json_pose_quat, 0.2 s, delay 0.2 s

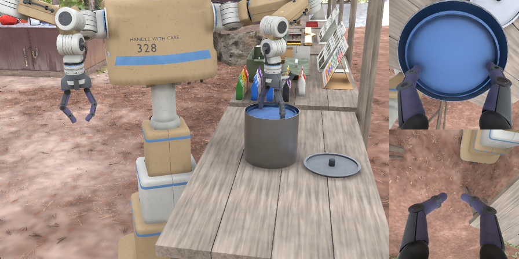R 344 -315 251, 0 0 -100, -8 100 0, 27, tips 0 -22 146, 0 21 146. L 292 352 185, 1 0 -100, 98 18 1, 126, tips 0 73 146, 0 -75 145. Base. Camera 1746 -229 722, -91 19 -36, 21 98 -3
{"right": {"position": [0.344, -0.315, 0.251], "rotation": [0.001, 0.039, -0.999, 0.000], "gripper": 0.027, "thumb": [0.000, -0.022, 0.146], "index": [0.000, 0.021, 0.146]}, "left": {"position": [0.292, 0.352, 0.185], "rotation": [0.006, 0.640, 0.768, 0.002], "gripper": 0.126, "thumb": [0.000, 0.073, 0.146], "index": [0.000, -0.075, 0.145]}, "base": [0.000, 0.000, 0.000]}

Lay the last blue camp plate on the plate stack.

{"right": {"position": [0.345, -0.315, 0.251]}, "left": {"position": [0.293, 0.355, 0.211], "rotation": [0.008, 0.640, 0.768, 0.004], "gripper": 0.111, "thumb": [0.000, 0.064, 0.146], "index": [0.000, -0.059, 0.147]}}
